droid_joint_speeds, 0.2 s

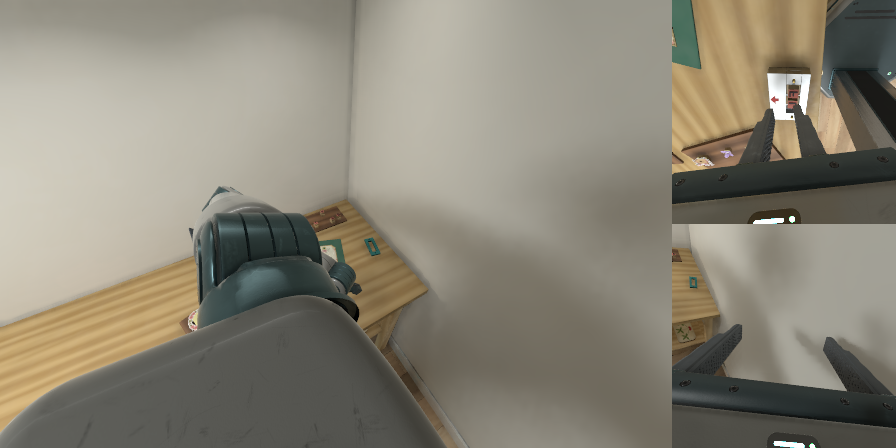R joints 70 46 -28 139 -101 90 15, 530 -142 641, 60 57 -57, 79 -52 31, 128. L joints -21 62 -32 133 46 -90 -120, 134 375 75, -35 5 -94, 12 -99 -10, 30. Torso joints 922. Base. Head 66 46. Camera 87 74 849, 28 64 -72, 91 -41 0

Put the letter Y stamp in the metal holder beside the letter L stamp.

[0.00, 0.00, 0.00, -0.01, 0.00, 0.00, -0.01, 0.00, -0.49, 0.23, 0.36, 0.21, -0.62, 0.28, 1.02, 0.77, 0.000, 0.000, 0.000, 0.00, 0.00, 0.00]
